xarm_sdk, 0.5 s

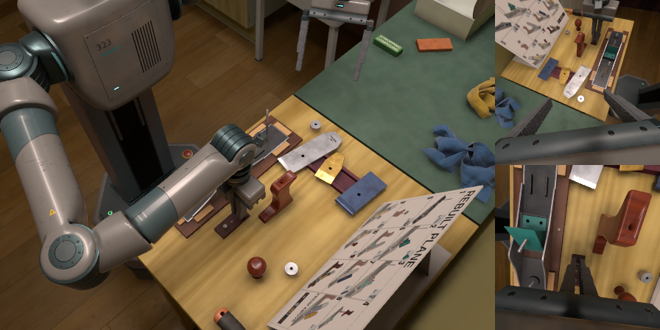R 526 -36 28, 0 0 -100, 100 0 0, 9. L 469 325 195, 25 -43 -86, -87 -50 0, 128. Base. Camera 906 -346 959, -41 37 -83, 70 71 -3
right.set_servo_cartesian([525.8, -35.9, 27.7, -179.9, 0.0, 89.9])
right.set_gripper_position(57)
left.set_servo_cartesian([469.1, 324.6, 195.2, -179.8, -30.1, -60.4])
left.set_gripper_position(850)
base.move(0.0, 0.0, 0.0)

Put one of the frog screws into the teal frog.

right.set_servo_cartesian([518.1, -25.0, 87.1, -179.8, 2.0, 89.9])
right.set_gripper_position(43)
left.set_servo_cartesian([469.0, 324.6, 195.3, -179.8, -30.1, -60.4])
